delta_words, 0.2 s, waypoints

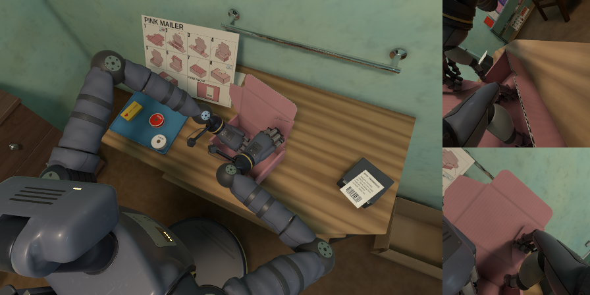R 59 825 396, 39 83 40, 59 -56 59, 59, tips 15 9 125, 21 82 126, 4 84 125, -13 85 122, -27 87 109. L -56 929 426, 16 98 15, -77 2 64, 82, tips 13 4 124, 20 -93 125, 4 -94 125, -13 -95 122, -28 -95 107. Base. Camera 945, -11 90 42, 99 12 0

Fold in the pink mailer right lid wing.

R left 2 down 1 near 5 tipnear 1 tipleft 1 open 2t500500500i501505499m500500500r500500500l500500500 L left 2 down 21 away 3 tipleft 1 close 4t502496501i502499501m500500500r500500500l500500500 B500500500
